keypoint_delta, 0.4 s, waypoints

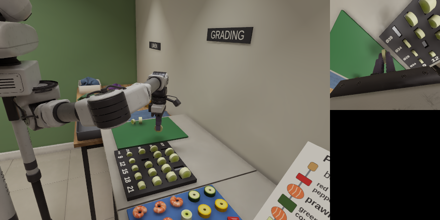R -18 400 817, 0 100 0, -17 0 -99, 7. Base. Camera 492, 1 36 93, 100 -3 0

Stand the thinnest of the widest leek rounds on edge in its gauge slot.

R531525446488500494512500505 B500500500
